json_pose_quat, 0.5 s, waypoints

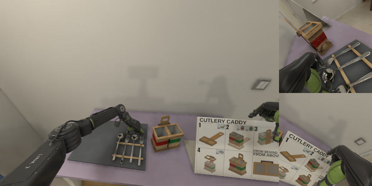R 387 -473 329, 0 0 -100, 98 -17 0, 68, tips 15 -10 124, 15 102 125, 6 43 74, -10 41 66, -21 40 59. L 531 43 36, -14 0 -99, 8 100 -1, 32, tips 16 -15 108, 15 -79 109, 6 -44 75, -10 -40 66, -21 -39 60. Camera 113 0 631, 86 3 -51, 3 -100 0
{"right": {"position": [0.387, -0.473, 0.329], "rotation": [0.000, 0.766, 0.643, 0.001], "gripper": 0.068, "thumb": [0.015, -0.010, 0.124], "index": [0.015, 0.102, 0.125], "middle": [0.006, 0.043, 0.074], "ring": [-0.010, 0.041, 0.066], "little": [-0.021, 0.040, 0.059]}, "left": {"position": [0.531, 0.043, 0.036], "rotation": [0.072, -0.042, -0.997, 0.001], "gripper": 0.032, "thumb": [0.016, -0.015, 0.108], "index": [0.015, -0.079, 0.109], "middle": [0.006, -0.044, 0.075], "ring": [-0.010, -0.040, 0.066], "little": [-0.021, -0.039, 0.060]}}

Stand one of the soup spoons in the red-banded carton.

{"right": {"thumb": [0.016, -0.010, 0.124], "index": [0.015, 0.103, 0.125]}, "left": {"position": [0.533, 0.042, 0.035], "thumb": [0.016, -0.014, 0.108], "index": [0.015, -0.079, 0.110], "middle": [0.006, -0.043, 0.075]}}
